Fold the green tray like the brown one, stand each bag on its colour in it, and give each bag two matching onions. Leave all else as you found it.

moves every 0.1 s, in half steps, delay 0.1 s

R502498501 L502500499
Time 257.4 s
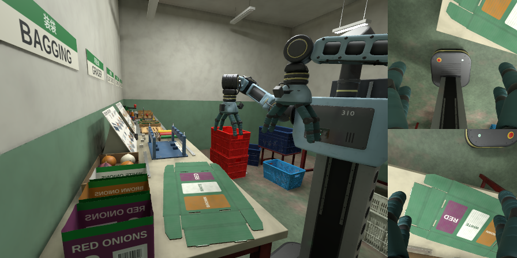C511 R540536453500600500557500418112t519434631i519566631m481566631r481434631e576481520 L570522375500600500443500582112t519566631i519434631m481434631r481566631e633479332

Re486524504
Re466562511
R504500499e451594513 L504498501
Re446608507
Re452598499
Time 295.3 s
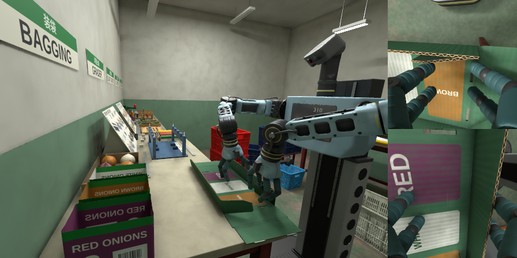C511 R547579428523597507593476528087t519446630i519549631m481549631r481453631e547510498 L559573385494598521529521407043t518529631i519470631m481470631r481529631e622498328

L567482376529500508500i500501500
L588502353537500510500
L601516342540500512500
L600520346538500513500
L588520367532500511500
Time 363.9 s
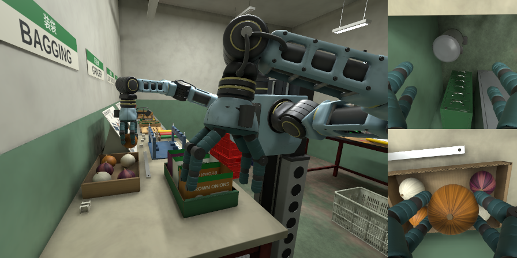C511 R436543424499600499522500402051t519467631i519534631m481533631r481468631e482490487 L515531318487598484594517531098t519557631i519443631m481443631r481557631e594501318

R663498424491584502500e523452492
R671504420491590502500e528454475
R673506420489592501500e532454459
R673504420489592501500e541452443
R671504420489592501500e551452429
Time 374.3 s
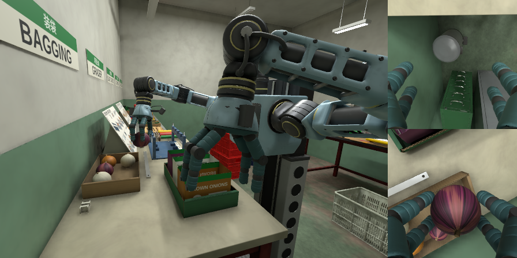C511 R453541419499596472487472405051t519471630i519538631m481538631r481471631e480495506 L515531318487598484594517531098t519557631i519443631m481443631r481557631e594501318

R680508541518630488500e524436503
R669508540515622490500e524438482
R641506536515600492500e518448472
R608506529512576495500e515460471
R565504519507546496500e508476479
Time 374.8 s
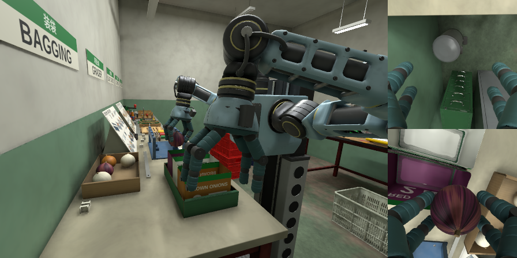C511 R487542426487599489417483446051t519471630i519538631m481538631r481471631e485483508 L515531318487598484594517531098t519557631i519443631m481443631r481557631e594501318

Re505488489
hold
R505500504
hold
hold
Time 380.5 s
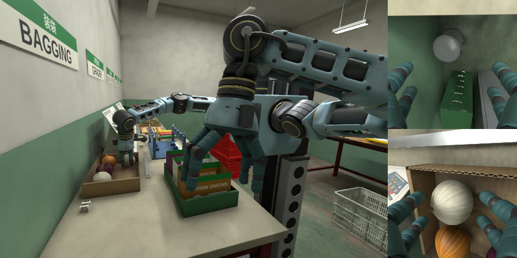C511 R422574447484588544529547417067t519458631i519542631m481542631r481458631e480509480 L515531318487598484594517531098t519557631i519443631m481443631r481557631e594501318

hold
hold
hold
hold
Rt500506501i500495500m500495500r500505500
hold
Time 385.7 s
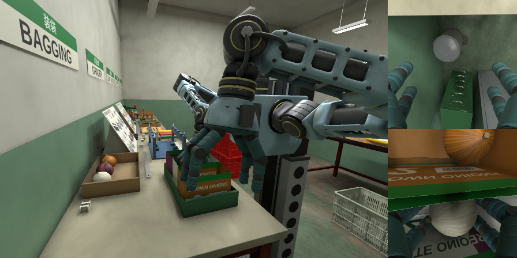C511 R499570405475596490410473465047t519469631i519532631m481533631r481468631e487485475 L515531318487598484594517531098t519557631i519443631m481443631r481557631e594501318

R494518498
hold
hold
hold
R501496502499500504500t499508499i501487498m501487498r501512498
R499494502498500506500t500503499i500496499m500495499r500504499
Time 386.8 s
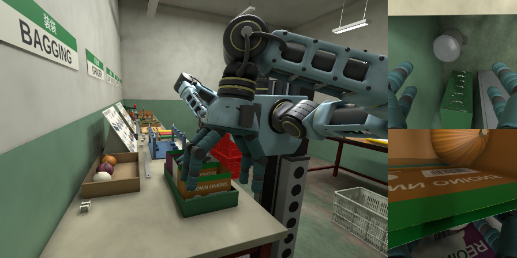C511 R496573404463592486414461466053t519466631i519535631m481536631r481465631e489484472 L515531318487598484594517531098t519557631i519443631m481443631r481557631e594501318

R533390516515500463500i500504500e496476545
R532368518514500465500i500501500e499472546
R524362517510500472500e504470543
R492386527506500485500
R454420537502500494500
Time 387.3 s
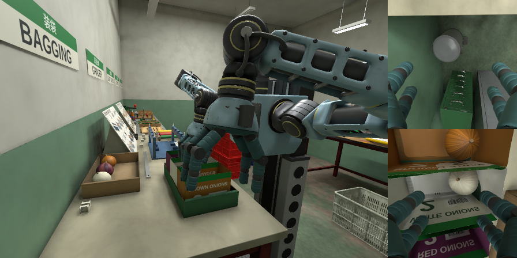C511 R502551406482598493409481464068t519458631i519542631m481542631r481458631e489479481 L515531318487598484594517531098t519557631i519443631m481443631r481557631e594501318

R406458552499500504500
R372484563497502510500
R350498574496502513500
R341504577496502515500e487524590
R336504580496502515500e492524585
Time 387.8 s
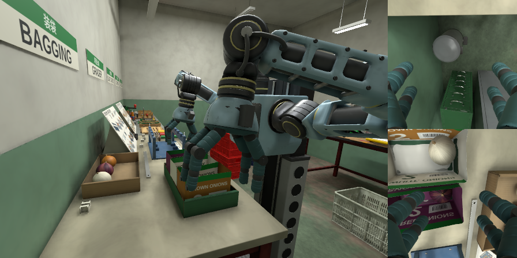C511 R484542416482598493409480465068t519458631i519542631m481542631r481458631e486480496 L515531318487598484594517531098t519557631i519443631m481443631r481557631e594501318

R334506579496502515500
R333506581496504515500
R333508581495504517500
R333506581495502517500e497530545
R333508581495502517500e497528532
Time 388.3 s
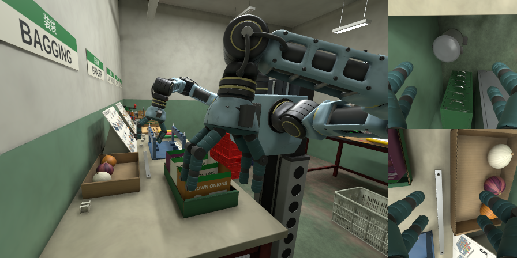C511 R450542431473596489410471467068t519458631i519542631m481542631r481458631e485486511 L515531318487598484594517531098t519557631i519443631m481443631r481557631e594501318

R337516574496502515500
R346532564496502515500
R369564542
R396592520
R429598502500502506500
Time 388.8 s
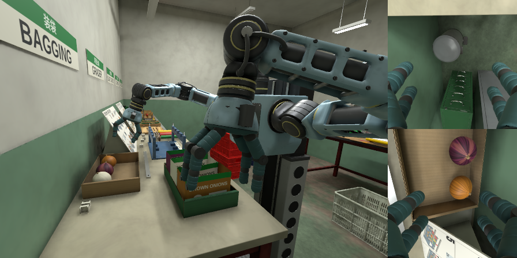C511 R419547445464592487413462469068t519458631i519542631m481542631r481458631e483493515 L515531318487598484594517531098t519557631i519443631m481443631r481557631e594501318

R454584495
R475554493e493520475
R491528495e496508484
R498510499
hold
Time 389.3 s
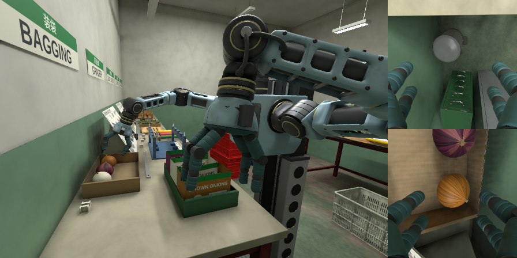C511 R408562445462592487413460470068t519458631i519542631m481542631r481458631e480500509 L515531318487598484594517531098t519557631i519443631m481443631r481557631e594501318

hold
hold
hold
R496518499
R490536497
R483556495
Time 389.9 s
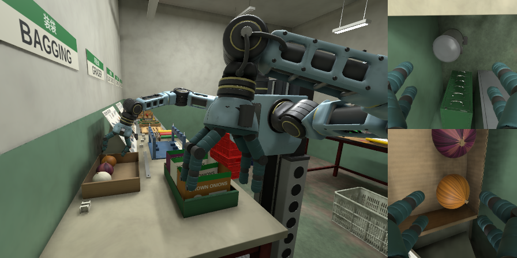C511 R408563445462591487414460470068t519458631i519542631m481542631r481458631e480500508 L515531318487598484594517531098t519557631i519443631m481443631r481557631e594501318

R477562493
R479560492
R483550493
R488532497
hold
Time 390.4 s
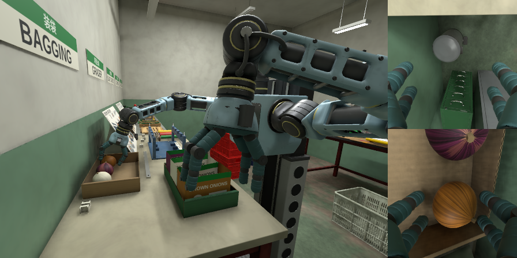C511 R404575443462592487414460470068t519458631i519542631m481542631r481458631e478507503 L515531318487598484594517531098t519557631i519443631m481443631r481557631e594501318

hold
hold
hold
Rt499505500i500495500m500495500r500505500
hold
Rt500505500i500495500m500495500
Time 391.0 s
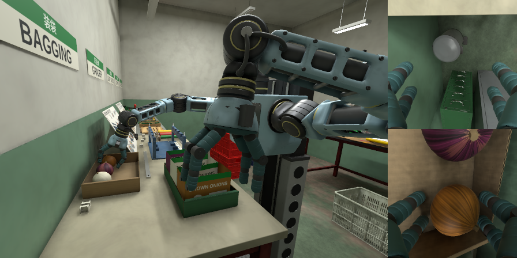C511 R403577443462591487414460470063t519460631i519540631m481540631r481460631e478509502 L515531318487598484594517531098t519557631i519443631m481443631r481557631e594501318

Rt500505500i500495500m500495500r500505500
Rt500505500i500495500m500495500r500505500
Rt500505500i500495500m500500499r500505500
Rt500505500i500495500m500501500r500505500
Rt500505500i500501500r500500499
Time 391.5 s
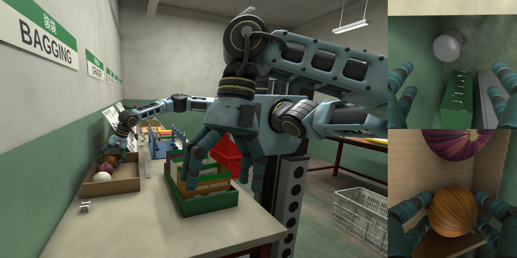C511 R403577443462591487414460470051t518467631i519534631m481537631r481466631e478509502 L515531318487598484594517531098t519557631i519443631m481443631r481557631e594501318

Rt500502500i500495499m500494500r500504499
Rt500505499i500488498m500486499r500511498
Rt500509498i500480496m500480497r500517497
Rt500510498r500517497
R507488504
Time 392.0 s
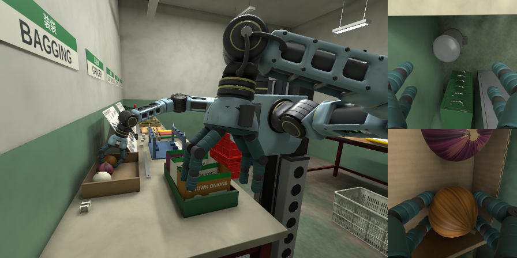C511 R403577443462591487414460470047t519470631i519533631m481535631r481468631e478509502 L515531318487598484594517531098t519557631i519443631m481443631r481557631e594501318

R515470506
R524436509r500517497e507462527
R534400514e512446539
R540368513e516434540
R542346512e519432535
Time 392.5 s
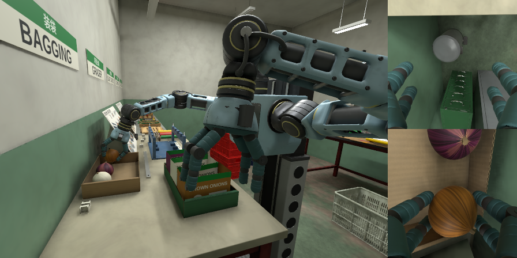C511 R406566444461591487414459470046t519470631i519532631m481534631r481468631e479504506 L515531318487598484594517531098t519557631i519443631m481443631r481557631e594501318

R555350497501500496500e519434520
R578374475503498490500e518442503
R604414451504498485500e513452485
R629454429507498481500e507462469
R643480416509498477500e503470453
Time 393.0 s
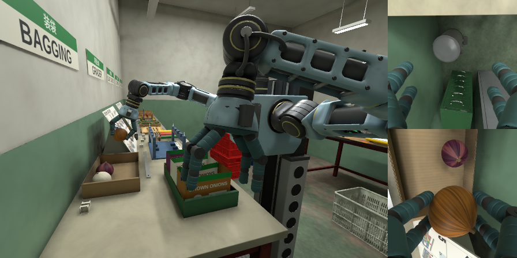C511 R421542440466593488412464469046t519470631i519532631m481534631r481468631e483491510 L515531318487598484594517531098t519557631i519443631m481443631r481557631e594501318

R653496411509498476500e502476442
R655500409509498476500e502480434
R656502407509498476500e503482424
R656502407509498476500e505486416
R656502407509498476500e509490409
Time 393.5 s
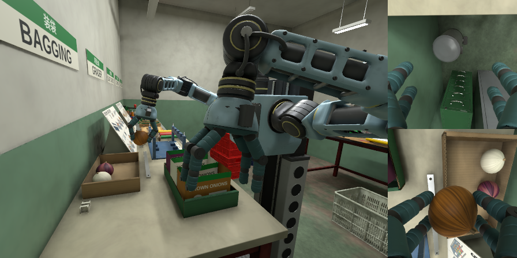C511 R450541421481598493408479466046t519470631i519532631m481534631r481468631e483485500 L515531318487598484594517531098t519557631i519443631m481443631r481557631e594501318

R656504407509498476500e513494404
R655504409509498476500e518498399
R656504407507498475500e524502395
R657502410508500473500e531508390
R653502411507498475500e537512392
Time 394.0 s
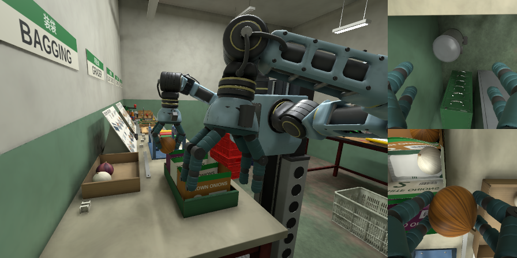C511 R481542402497600500407497464046t519470631i519532631m481534631r481468631e486483481 L515531318487598484594517531098t519557631i519443631m481443631r481557631e594501318

R642502418509498477500e542516396
R625502428506498481500e543516408
R604502440505500483500
R577502457
R546500476500500492500
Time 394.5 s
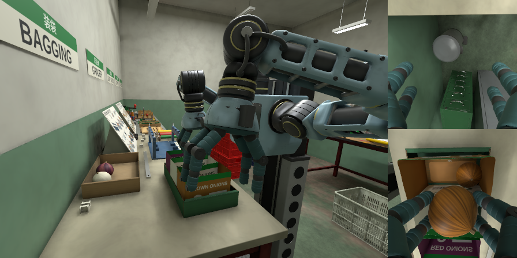C511 R507542386511599505408512464046t519470631i519532631m481534631r481468631e494486462 L515531318487598484594517531098t519557631i519443631m481443631r481557631e594501318

hold
hold
hold
hold
R511516505502500494500
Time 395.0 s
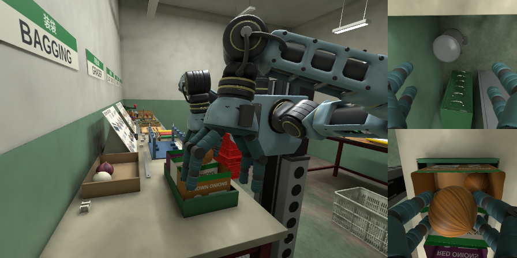C511 R511542384513599505408514464046t519470631i519532631m481534631r481468631e496487458 L515531318487598484594517531098t519557631i519443631m481443631r481557631e594501318

R520538510505500489500
R528568512507500483500
R532588513507500483500
R528598512502500492500e488546492
R522598510496500505500e493528494
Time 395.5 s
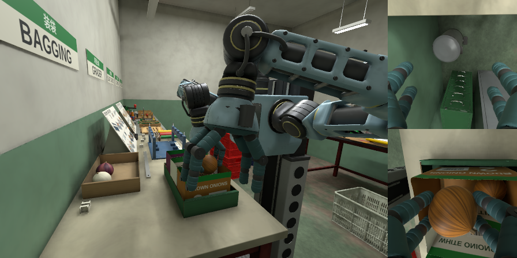C511 R515553385521597509409523464046t519470631i519532631m481534631r481468631e494493457 L515531318487598484594517531098t519557631i519443631m481443631r481557631e594501318

R514588508491500523500
R510578507487500532500
R507564506487500530500
R503550505490500520500
R501530504495500511500t500511498i500481496m500481496r500519496
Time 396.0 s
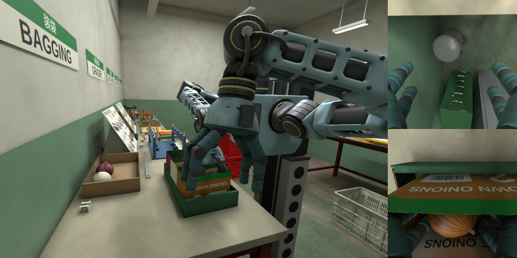C511 R517572386505600503407506464046t519470631i519532631m481534631r481468631e494495456 L515531318487598484594517531098t519557631i519443631m481443631r481557631e594501318

R501514502
R501504502
hold
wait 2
R499496502t499509498i500484497m500484497r500517497
R499494502t499501500i500494499m500493499r500507499
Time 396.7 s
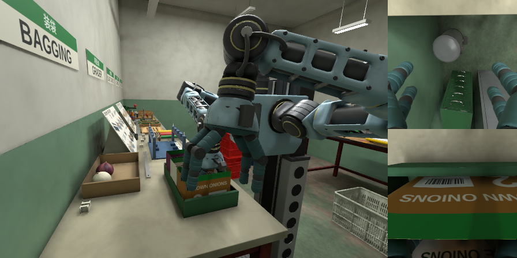C511 R517574386503600502407504464046t519470631i519532631m481534631r481468631e494495455 L515531318487598484594517531098t519557631i519443631m481443631r481557631e594501318

R498490501t499492500i500505500m500504500r500495500
R496484501501500496500t500489500i500509500m500507500r500491500
R494466500503500490500t500489500i500510500m500508500r500491500
R490444497504500485500t500494500m500508500r500494500
R485412496506500485500t500498500i500503500m500506500e502482507
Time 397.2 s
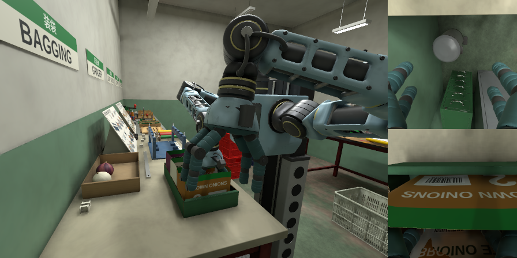C511 R516571386505600502407506464063t519460631i519539631m481539631r481460631e494495456 L515531318487598484594517531098t519557631i519443631m481443631r481557631e594501318

R479384494505500489500m500504500e509466507
R473366494504498495500m500500499e513458506
R465366500501492498500m500498500e512456508
R439398518500480506500
R410434537499464512500
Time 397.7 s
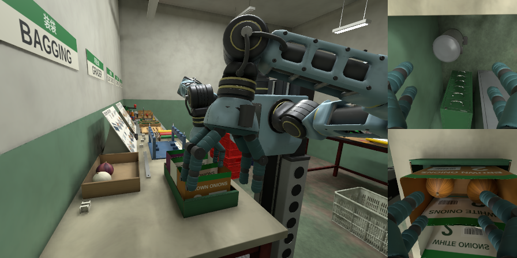C511 R512550385512599505408513463068t519458631i519542631m481543631r481458631e495489458 L515531318487598484594517531098t519557631i519443631m481443631r481557631e594501318

R378470557499446518500
R359490570497432524500
R346500579498424529500e461496578
R341504583498420530500e463496587
R338504585499418531500e465500592
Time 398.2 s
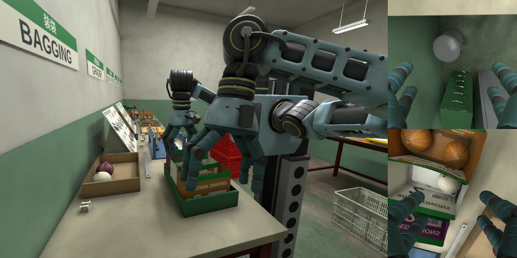C511 R485542397496600505430501428068t519458631i519542631m481542631r481458631e488486473 L515531318487598484594517531098t519557631i519443631m481443631r481557631e594501318

R338506587499416531500e466508596
R338506587499416531500e471514602
R338506587498416530500e475522603
R336506586498418530500e480530600
R336508584498420530500e486534594
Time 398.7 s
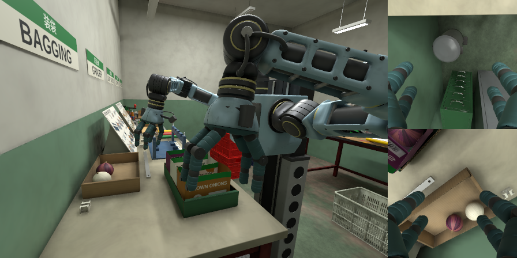C511 R455542412477597496476490403068t519458631i519542631m481542631r481458631e483488489 L515531318487598484594517531098t519557631i519443631m481443631r481557631e594501318

R343518578498426530500e488540578
R352534568499434527500e488548555
R374564541498452520500e486554519
R402590516500470515500
R433596495500486508500
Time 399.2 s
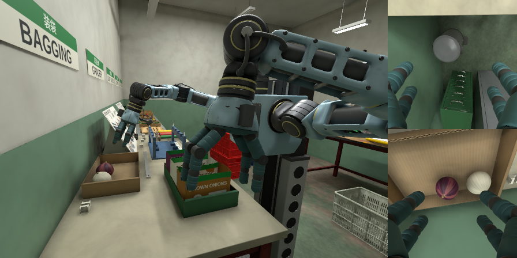C511 R424547425467592480527489404068t519458631i519542631m481542631r481458631e480496503 L515531318487598484594517531098t519557631i519443631m481443631r481557631e594501318

R458584486
R479554488
hold
R498510499
hold
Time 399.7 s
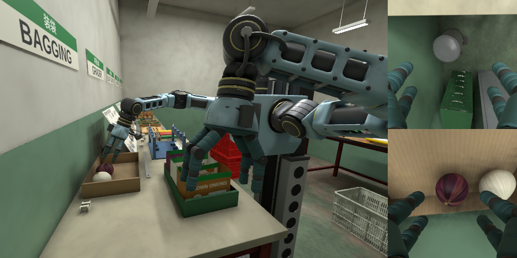C511 R414562424465591478533490406068t519458631i519542631m481542631r481458631e478504498 L515531318487598484594517531098t519557631i519443631m481443631r481557631e594501318

hold
hold
hold
R492516498502500494500
R485534494503498488500
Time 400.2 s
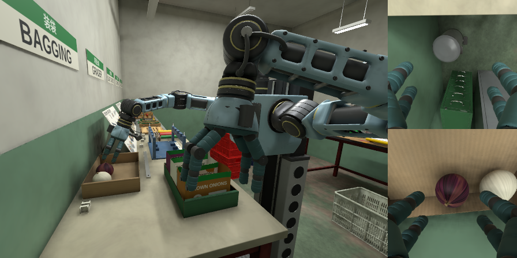C511 R414562424465591478533490406068t519458631i519542631m481542631r481458631e478504498 L515531318487598484594517531098t519557631i519443631m481443631r481557631e594501318

R480552490503498488500
R479562488503498490500
R481560488501500496500
R486552492
R493532496
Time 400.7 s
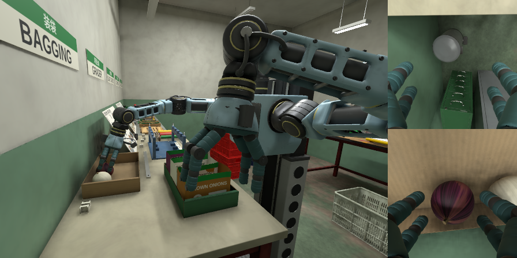C511 R410573421472594479533489406068t519458631i519542631m481542631r481458631e478511489 L515531318487598484594517531098t519557631i519443631m481443631r481557631e594501318

R498516499
hold
hold
hold
Rt500505500i500495500m500495500r500505500
hold
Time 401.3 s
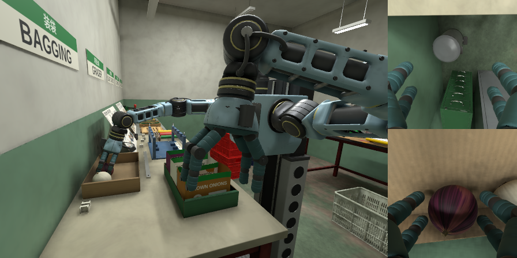C511 R409576421471593479533490406068t519458631i519542631m481542631r481458631e478514487 L515531318487598484594517531098t519557631i519443631m481443631r481557631e594501318

Rt500505500i500495500m500495500
Rt500505500i500495500m500495500r500505500
Rt500505500i500495500m500495500r500505500
Rt500505500i500495500m500495500r500505500
Rt500501500i500499500m500499500r500505500
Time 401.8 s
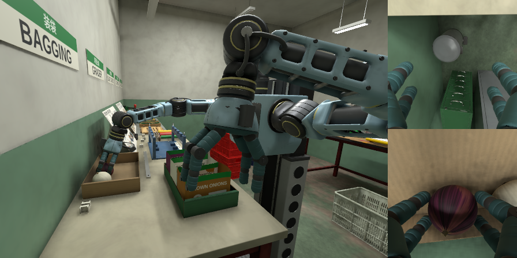C511 R409576421471593479533490406053t519466631i519535631m481535631r481465631e478514487 L515531318487598484594517531098t519557631i519443631m481443631r481557631e594501318

Rt500502500i500497500m500497500r500503500
Rt500506499i500490499m500490499r500509499
Rt500511498i500483497m500483497r500515497
R503496503t500512498i500482496m500482496r500517496
R509478507
R515450513e497470524
R522410519e498448537
R529374521m500484497e501428540
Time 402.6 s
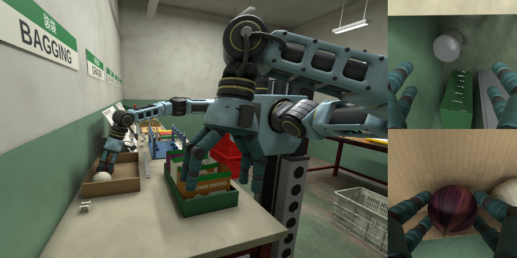C511 R410574421471593479533490406050t519467631i519533631m481533631r481467631e478512489 L515531318487598484594517531098t519557631i519443631m481443631r481557631e594501318

R537350523501504498500
R548342520501510496500
R577368516503530490500
R611404511502550484500
R647446509505572476500e515444519
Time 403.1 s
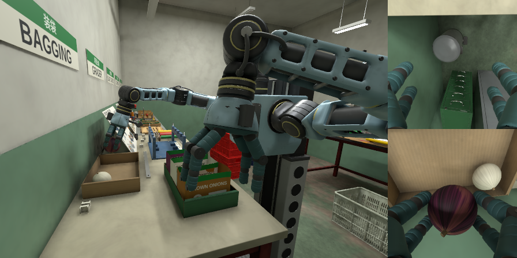C511 R418547425471594481528489404050t519467631i519533631m481533631r481467631e479497497 L515531318487598484594517531098t519557631i519443631m481443631r481557631e594501318

R668476509506588471500e516452511
R679494508507598467500e513460498
R683502507508604465500e512468493
R685504507508606465500e509474490
R685504509508606465500e509478492
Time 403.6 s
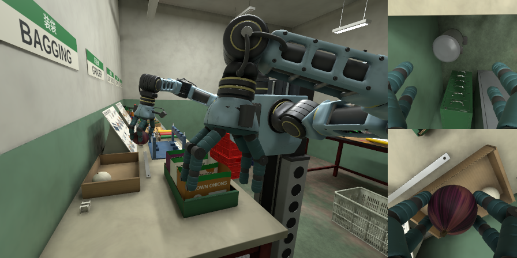C511 R450541426483599498469492405050t519467631i519533631m481533631r481467631e482488500 L515531318487598484594517531098t519557631i519443631m481443631r481557631e594501318

R680504510507602467500e508480494
R670504509509594469500e507484498
R643504510508576473500e506488500
R608502508506558479500e504492501
R567500505502534486500e502496501
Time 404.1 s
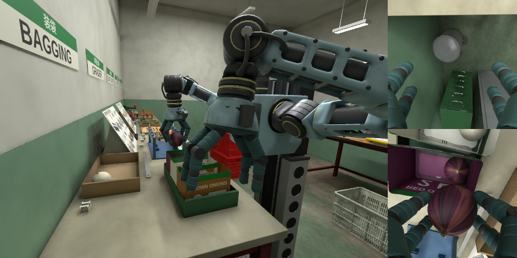C511 R485542427506600506416508446050t519467631i519533631m481533631r481467631e484483500 L515531318487598484594517531098t519557631i519443631m481443631r481557631e594501318

R534500504500518492500
hold
hold
hold
hold
